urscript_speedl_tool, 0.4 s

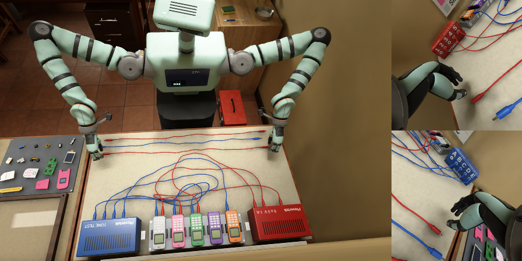R -372 826 371, 1 100 0, 8 0 -100, 18, tips 12 24 104, 20 55 105, 5 54 105. L 365 825 420, 0 100 1, -8 -1 100, 18, tips 13 -24 104, 20 -55 105, 5 -55 105. Base. Camera 892, 3 86 51, 100 -4 0

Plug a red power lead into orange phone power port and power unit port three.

speedl(in_tool([0.001, -0.013, -0.005, -0.01, 0.00, 0.00]), a=5) # right
rq_move(199) # right
set_thumb([0.000, 0.000, 0.000]) # right
set_index([0.000, 0.000, 0.000]) # right
set_middle([0.000, 0.000, 0.000]) # right
speedl(in_tool([-0.001, 0.013, -0.005, 0.01, 0.00, 0.00]), a=5) # left
rq_move(199) # left
set_thumb([0.000, 0.000, 0.000]) # left
set_index([0.000, 0.000, 0.000]) # left
set_middle([0.000, 0.000, 0.000]) # left
set_base([-0.044, 0.001, 0.000])
